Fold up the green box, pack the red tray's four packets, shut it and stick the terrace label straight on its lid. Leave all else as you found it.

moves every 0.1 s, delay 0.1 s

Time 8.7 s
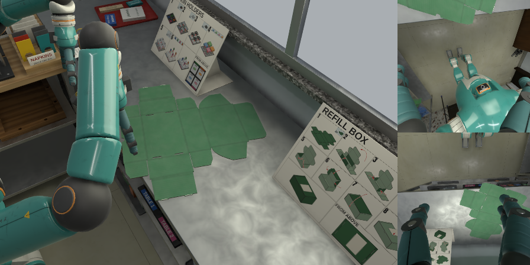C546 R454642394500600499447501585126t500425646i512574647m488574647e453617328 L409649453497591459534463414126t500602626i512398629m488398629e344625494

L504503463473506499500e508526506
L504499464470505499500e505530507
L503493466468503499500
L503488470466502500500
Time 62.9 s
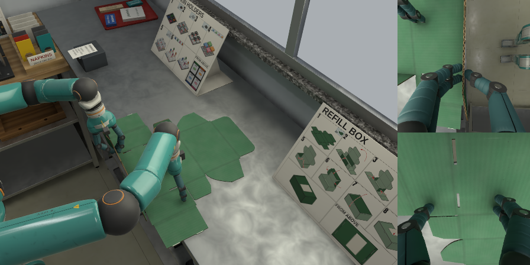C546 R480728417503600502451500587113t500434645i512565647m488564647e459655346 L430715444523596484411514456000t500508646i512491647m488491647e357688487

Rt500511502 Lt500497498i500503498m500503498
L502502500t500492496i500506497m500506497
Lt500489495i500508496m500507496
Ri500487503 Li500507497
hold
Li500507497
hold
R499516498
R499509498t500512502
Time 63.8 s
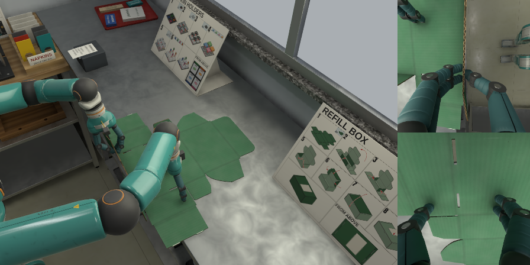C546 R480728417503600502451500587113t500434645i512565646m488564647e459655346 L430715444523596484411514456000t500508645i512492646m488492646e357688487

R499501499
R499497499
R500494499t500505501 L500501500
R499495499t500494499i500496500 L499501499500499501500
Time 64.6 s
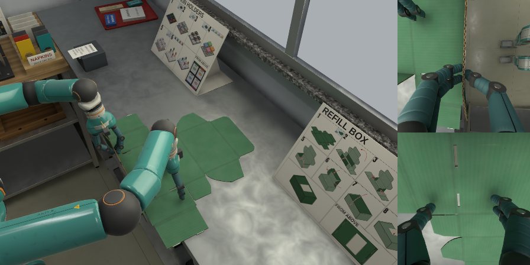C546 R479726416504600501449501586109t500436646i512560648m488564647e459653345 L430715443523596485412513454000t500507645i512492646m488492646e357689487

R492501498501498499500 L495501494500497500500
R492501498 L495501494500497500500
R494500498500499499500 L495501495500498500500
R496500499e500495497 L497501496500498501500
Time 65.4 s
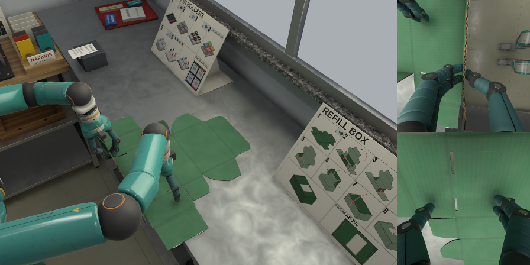C546 R475727415506600503446501584112t500435645i512564647m488564647e460651342 L427715440523596486415513449000t500507645i512492646m488492646e356690486

R500512500
R500515499
R500517499498500499500
Ri500501500
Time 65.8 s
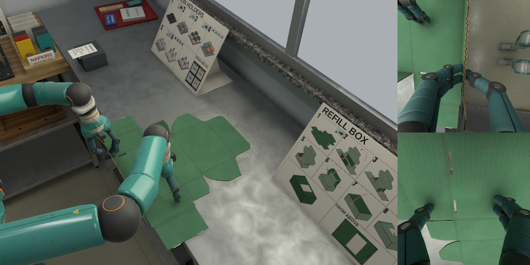C546 R475728416506600505446499584113t500434645i512563646m488564647e460653342 L426715440523596486415513449000t500507645i512492646m488492646e356690486

hold
Ri500502501
hold
Rt500502501
hold
L501500501
Ri500503501 L501500502
Rt500503502
hold
R500518499
Ri500503500
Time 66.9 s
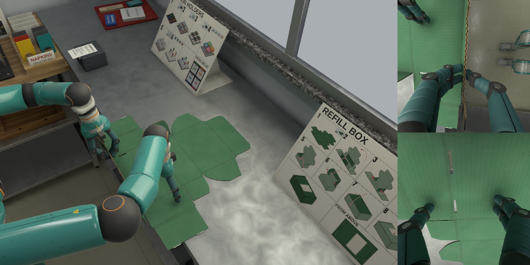C546 R475728416505600504446499584113t500434646i512563647m488564647e460653342 L426715440523596486415513449000t500507645i512492646m488492646e356690486

Lt500495498i500503499m500504499
Lt500500499i500501500m500501500
Rt500503500 Lt500502500i500498500m500498500
Ri500504500 Lt500503500i500497500m500497500
Lt500503500i500496500m500496500
Lt500508500i500492500m500492500
Lt500511500i500490500m500491500
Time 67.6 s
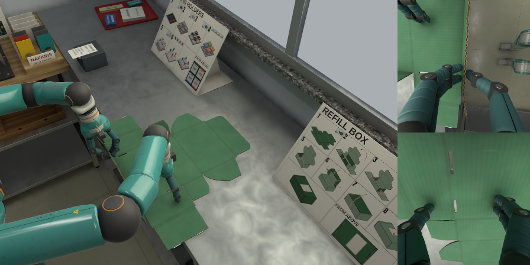C546 R475728415505600504446499584113t500435645i512564647m488564647e460653342 L426715440523596486415513449005t500511645i512489646m488489646e356690486

Lm500492500
hold
Ri500504500
L501501502500500499500t500503500i500497500m500497500
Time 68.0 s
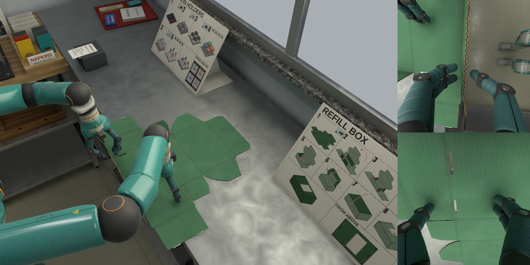C546 R475728415505600504446499584113t500435645i512564647m488564647e460653342 L426715440523596486415513449024t500521645i512480646m488480646e356690486

L499501505501502498500
L495501511504504496500t500506500i500494500m500494500
Rt500503502 L491501516506506493500
L488503520510510490500t500507500i500493500m500493500
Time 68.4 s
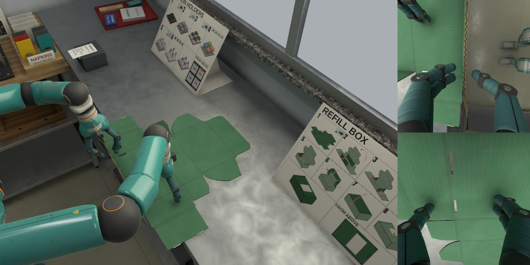C546 R475728415505600504446499584113t500435645i512564647m488564647e460653342 L425715442526596488414517452031t500524645i512477646m488477646e354690488

L486506524515514487500
L487507523517515488500t500504500i500496500m500496500
L490506519515512491500
L495504512510508494500
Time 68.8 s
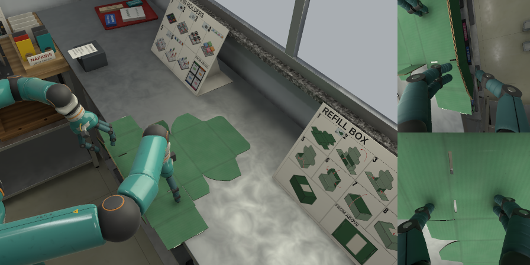C546 R475728416506600504446500584112t500435646i512564647m488564647e460653342 L419716451541591500412540473044t500531645i512470646m488470646e340689494

Ri500505499 Li500499500
Rt500503500
hold
hold
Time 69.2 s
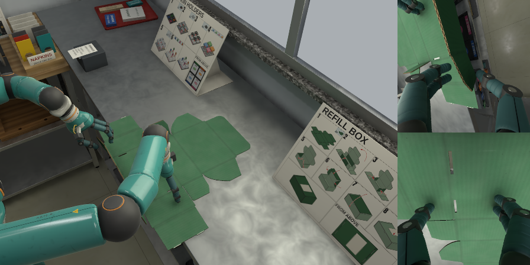C546 R475728415506600504446500584112t500435646i512564646m488564647e460653342 L418717454547588505413547483046t500532645i512469646m488469646e335688496

hold
Ri500504500
L502502502
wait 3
L506501505500503501500
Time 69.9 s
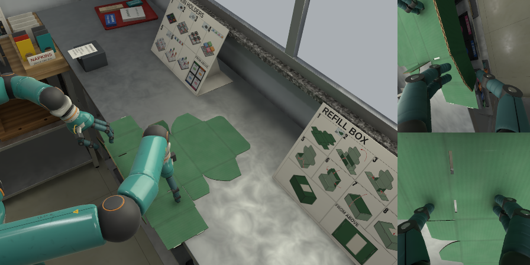C546 R475728415506600504446500584113t500435645i512564646m488564647e460653342 L418717454547588505413547483046t500532645i512469646m488469646e335688496

Rt500503502 L512500509501508501500
Ri500504501 L521499511503519503500
L528499510505529505500
L531500504506537504500
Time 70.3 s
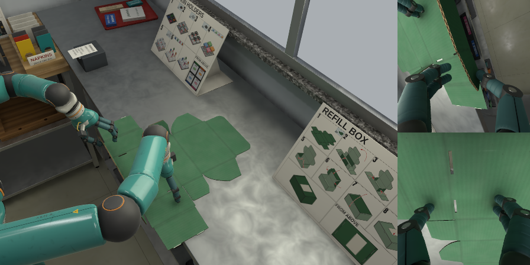C546 R475728415506600504446500584113t500435646i512564646m488564647e460653342 L422717457545589501411545497046t500532645i512469646m488469646e336686496

L530502497505542503500
L526503490504544501500t500499500
L522505483502543499500
Ri500505499 L517505478498538497500t500498500
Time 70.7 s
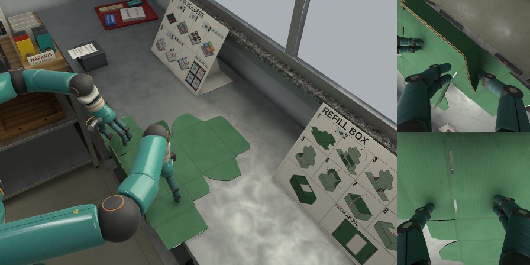C546 R475728415506600504446499584112t500435646i512564647m488564647e460653342 L434717455536592484423539550047t500534645i512469646m488469646e347682494

Rt500503500 L513505474494531497500
L508503471491520498500
L503502470489510499500t500498500
L499503476491504499500
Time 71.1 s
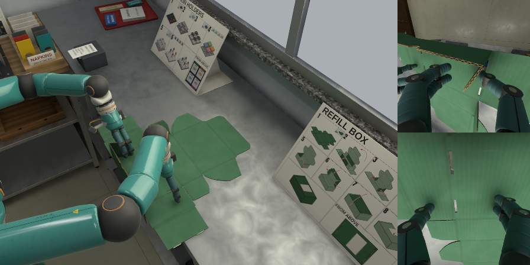C546 R475728415505600504446500584112t500435645i512564647m488564647e460653342 L439718444528589463454546576047t500533645i512469646m488469646e354684490

L498503486495501499500
L501502500499500500500
L504500513503499501500i500499500m500499500
L503498525507496500500
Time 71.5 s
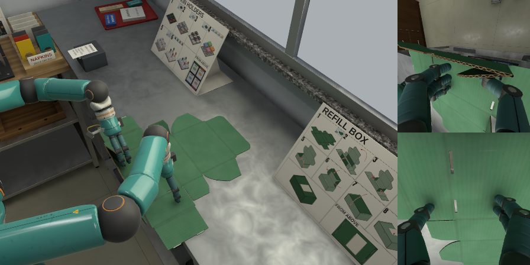C546 R475728415505600504446499584112t500435645i512564647m488564647e460653342 L438718437527585455457552574046t500532645i512469646m488469646e354687489

Rt500502501 L499495531509494498500t500504501i500496500m500496500
L494485528504493493500t500505501
L489477522499493488500t500505500m500496500
Ri500504499 L483475517499494487500t500505499i500496500m500496500
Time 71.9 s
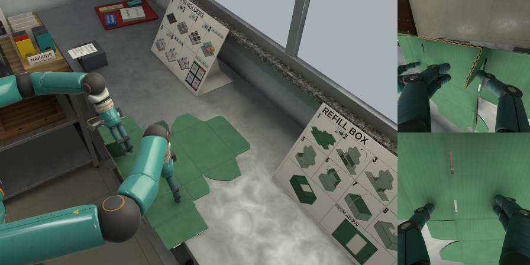C546 R475728415505600504446499584112t500435645i512564647m488564647e460653342 L437714448534587465454548575051t500534646i512466646m488467646e349683493

L480478514501496489500e462490515
L482486511503497493500t500502500
Rt500503502i500504500 L487494508505498497500
L493499505504499500500
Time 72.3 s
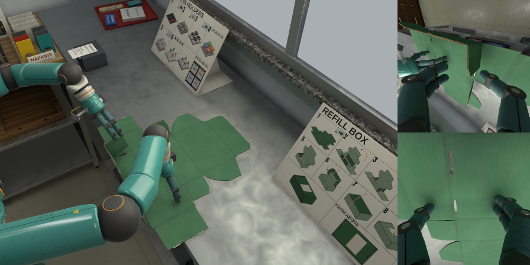C546 R475728415506600504446500584113t500435645i512564646m488564647e460653342 L429705454550581469457554572058t500539645i512463646m488463646e334680499

hold
hold
Rt500503501
L501502502501500500500t500501500i500498500m500498500
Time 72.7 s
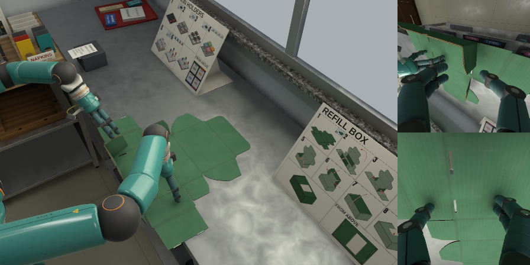C546 R475728416506600504446500584113t500435646i512564646m488564647e460653342 L427704455551582473457552574059t500539646i512463646m488463646e332679500

L495505509506504500500
L488509518514508499500t500504500i500496500m500496500
Rt500503500i500505501 L478513529524514499500i500496500m500496500
L469517539532519500500t500504500m500496500
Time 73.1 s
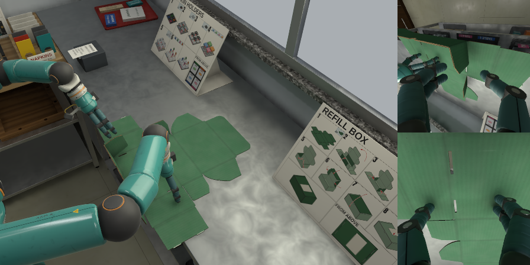C546 R475728416506600504446500584113t500435646i512564646m488564647e460653342 L423706460550584481464541584063t500541646i512460646m488461646e329677501

L465519544536522502500t500505500i500495500m500495500
Ri500504500 L465521544537523504500
L468524540534521506500t500505500i500495500m500495500
Rt500502501 L474527534530519505500
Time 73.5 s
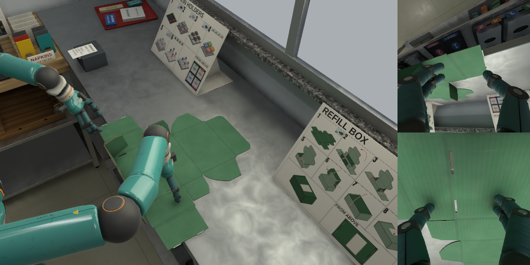C546 R475728415505600504446499584112t500435645i512564647m488564647e460653342 L408714479547588512494490599073t500546646i512456646m488456646e315668503

L485534522523514501500
L496539512516509496500
Ri500504499 L508534508513505491500
L517524509512503486500
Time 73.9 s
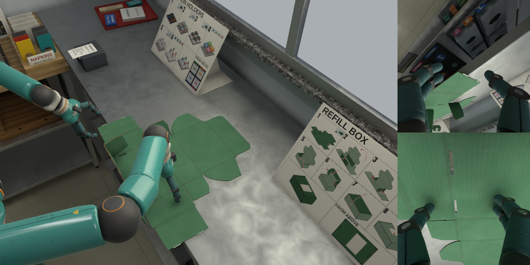C546 R475728415505600504446499584112t500435645i512564647m488564647e460653342 L403728487552580530511460591078t500548646i512453646m488453646e306669502

Rt500502501 L520512509510501486500
L517503508508500488500
L511494507504500493500
L505486505500500497500t500498500i500501500m500501500
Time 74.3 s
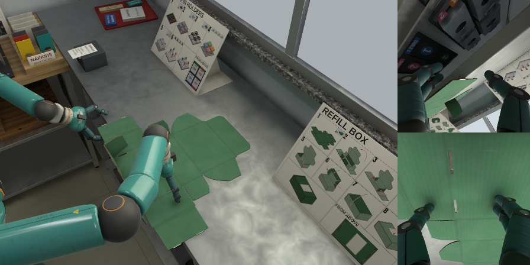C546 R475728415506600504446500584113t500435645i512564646m488564647e460653342 L410732491566565538504446584078t500548646i512453646m488453646e305680500

L502474503493499498500t500499500
L501467501486497497500t500496500i500504500
L504465496476496497500t500497500i500503500m500503500
L508467490467494497500t500494499i500505500m500506500
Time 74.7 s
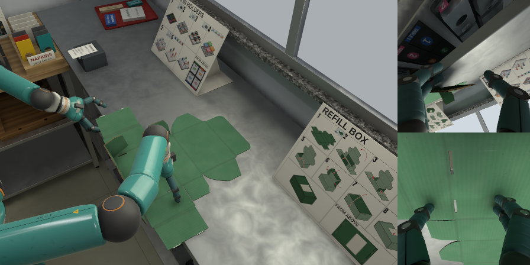C546 R475728415506600504446500584113t500435645i512564646m488564647e460653342 L410720491567567531499458591075t500546646i512455646m488453646e303672501

L513471483462493497500t500490499i500507500m500509500
L517477477459493499500t500492499i500507500m500508500
L520485473460493502500t500490499i500509499m500510499
L524490471462494504500i500508500m500508500
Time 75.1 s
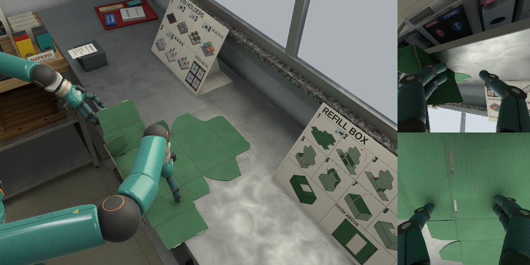C546 R475728415506600504446500584113t500435645i512564646m488564647e460653342 L415709482567574498489513599059t500537645i512462646m488461646e303662502

L526496471466496505500t500502501i500500501m500500501
L528500472470497506500i500497501
L528505473474497507500m500495501
L527507474477498507500m500496500
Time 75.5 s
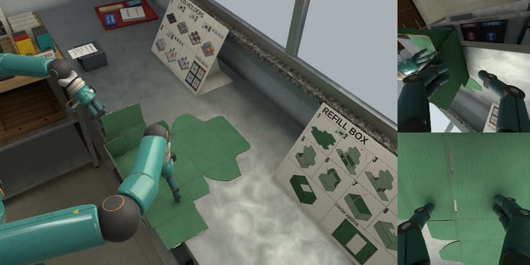C546 R475728415506600504446500584113t500435645i512564646m488564647e460653342 L425707468562571467481555581055t500537645i512464647m488465647e314671503

L521508480482499506500m500498500
L514506488489499504500m500500499
L501503500499499501500e499497501
L489499510509500497500i500497500m500501500
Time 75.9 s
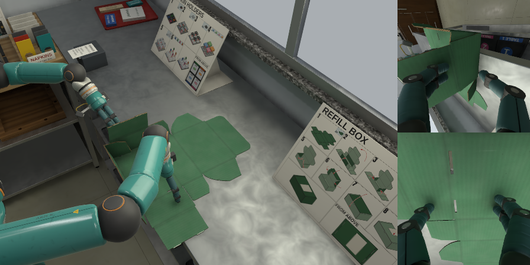C546 R475728415506600504446500584113t500435645i512564646m488564647e460653342 L432708460558566452475570567057t500538646i512465646m488463647e325680500

L475497520519502495500i500496500
L464496526526504494500t500502500i500495500m500499500
L457498525528506497500
Rt500503501 L455501517526507501500i500498500
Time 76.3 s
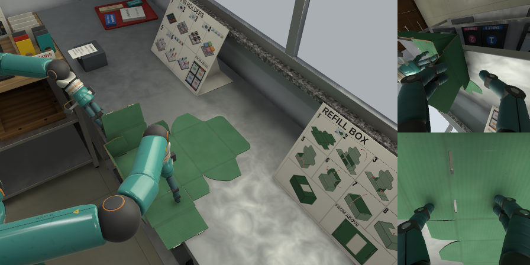C546 R475728415506600504446500584113t500435645i512564646m488564647e460653342 L420707469562573471482549585060t500539646i512461647m488463647e313671503

L461505501520504506500i500501500
Ri500505500 L470507485514500510500t500497500i500504500m500502500
L487510469509492513500i500502500
L503513458506485512500t500493499i500504500m500505500
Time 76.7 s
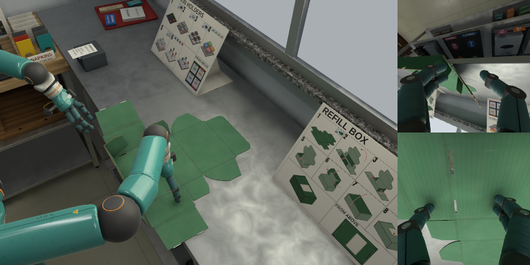C546 R475728415506600504446500584113t500435645i512564646m488564647e460653342 L403709468554584491482522596059t500538646i512462647m488463646e302658502

L517516454504483509500t500499500i500501500m500501500
L523518455503484507500t500496500i500504500m500503500
L526516461503487505500m500503500
L527512469502490503500i500502500m500502500
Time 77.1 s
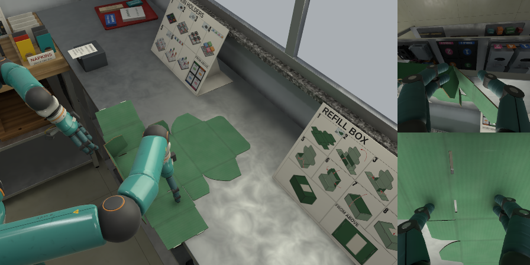C546 R475728415506600504446500584112t500435645i512564647m488564647e460653342 L410716449543590507458513590052t500534645i512465647m488466646e331676501

L526506481501494502500t500494499i500505499m500505499
L523499491t500498500i500501500m500501500
L518497500t500495499i500504499m500504499
Ri500504500 L513498503t500503501i500501501m500500501
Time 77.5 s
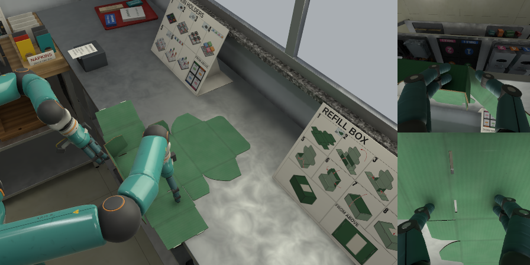C546 R475728415506600504446500584112t500435645i512564647m488564647e460653342 L419717441541591512451510587044t500530645i512468646m488469646e351681493

L506500502m500499501
Rt500502502 L501501500
L496503499t500501500
L494504498
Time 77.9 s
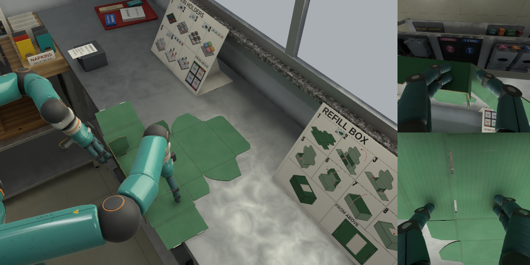C546 R475728415506600504446500584112t500435646i512564647m488564647e460653342 L421716442541590512451511587046t500532646i512469647m488469647e352681492

L495503497
Rt500503500i500505499 L497503498
hold
hold
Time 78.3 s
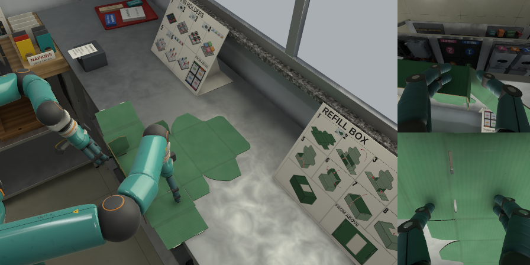C546 R475728415506600504446500584112t500435646i512564647m488564647e460653342 L418717440541590512451511587046t500532646i512469647m488469647e351682492

hold
R500512499 L499493498499500501500t500502500i500499500m500499500
R500505499t500502500i500501500m500499500 L498484496499500502500t500504500i500496500m500496500
R501494498500501500500t500504501i500496501m500496501 L500470494498500504500t500506500i500494500m500494500e514478499
R503483497503502500500t500507501i500492501m500493501 L503462493497500505500t500503500i500497500m500497500e518462500
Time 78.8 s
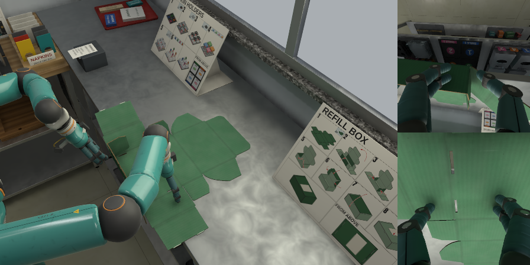C546 R475728415506600503446500584112t500436646i512565646m488564647e460653342 L418714440540591511451511587049t500534646i512468647m488468647e353680492

R510477493509505500500t500511502i500489502m500491502 L513465494497500506500t500508500i500492500m500492500e521460497
R517483487514508502500t500507501i500493501m500495501 L523477497498500508500t500503500i500496500m500496500e522466493
R522487483517510504500t500501498i500496499m500496499 L533487499498500508500t500511500i500489500m500489500e525477487
R523490482519510505500t500503498i500492499m500493499 L538494501498500507500t500503500i500497500m500497500
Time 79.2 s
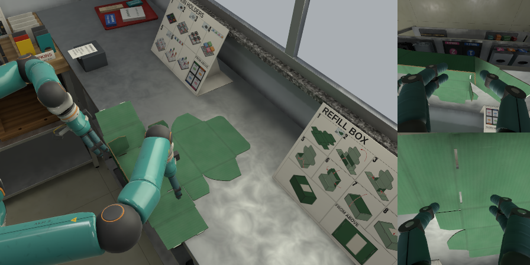C546 R479721413505599515452490587094t500445647i512556648m488557648e462650332 L422700437531595508450509586062t500540646i512461647m488461647e361665491

R524492482520511506500t500505499i500491499m500492499 L539500501498500507500t500510500i500490500m500490500
R525492484521511508500t500508500i500489500m500490500 L538504500499500507500t500504500i500496500m500496500
R528497487524512511500t500508500i500488500m500489500e496513463 L536511499500500506500t500511500i500488500m500488500
R531503491527514513500t500507500i500488500m500489500 L535518498500500505500t500504499i500496499m500496499
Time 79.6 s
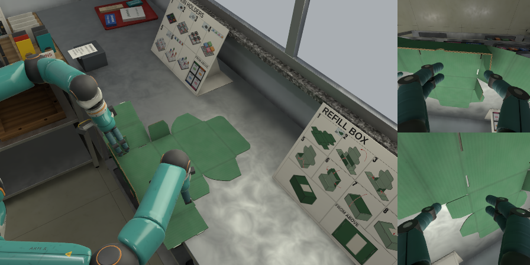C546 R488716406501591542469461586081t500450646i512547647m488548647e462652313 L438699437520598505450506586078t500548646i512453647m488453647e373662483

R532509496526513513500t500506500i500488500m500489500 L533523498500500504500t500511499i500489499m500489499
R530514500523510511500t500506500i500495500m500489500 L532526499500500504500t500503500i500497500m500497500
R522518503516505507500t500507500i500495500m500495500 L527533501500500503500t500510500i500489500m500489500
R513519504509502503500t500507500i500499500m500499500 L521539502500500502500t500509500m500492500
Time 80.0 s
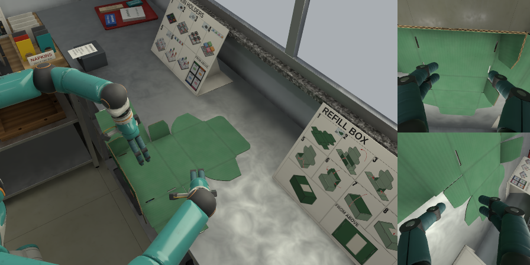C546 R501719405497569572493428569061t500457646i512534647m488536647e460664304 L453708436512599505449502586096t500557645i512444647m488444647e383664472

R505515504505501501500t500503499i500495499m500497499 L513540503
R501510503t500502500i500498500m500498500 L506537503t500503500
Rt500501500i500498500 L502530502
Rt500505500i500496499m500495499 L501524501
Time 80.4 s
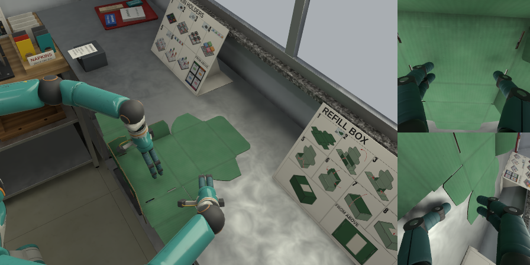C546 R505723406496562579497421562047t500467644i512531646m488532647e459672306 L459724437510599505449501586112t500566645i512437647m488437647e386671466

R499505501t500499501i500501500m500499500 L500518500
R500504501i500501500 L499520501
Rt500496501m500502500 L499521501
Rt500495501 Lt500498501i500498501
